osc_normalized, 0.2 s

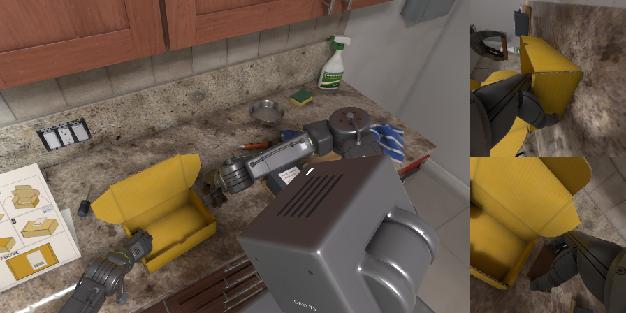R 504 -114 131, 0 -1 -100, 100 -2 0, 68, tips 13 -1 105, 17 80 106, 3 80 105, -11 80 102, -23 77 91. L 521 134 38, 64 5 -77, -6 100 1, 28, tips 12 -18 104, 18 -60 105, 3 -59 105, -11 -60 102, -23 -61 92. Base. Camera 43 165 868, 55 -42 -73, -57 -82 4

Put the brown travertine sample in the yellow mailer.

[0.051, 0.315, -0.036, -0.008, 0.012, 0.029, -0.34, 0.000, 0.000, 0.000, 0.000, 0.000, 0.000, 0.000, 0.000, 0.000, 0.000, 0.000, 0.000, 0.000, 0.000, 0.000, 0.000, 0.002, 0.000, 0.000, 0.000, 0.000, 0.29, 0.000, 0.000, 0.000, 0.000, 0.000, 0.000, 0.000, 0.000, 0.000, 0.000, 0.000, 0.000, 0.000, 0.000, 0.000, 0.000, 0.000, 0.000]
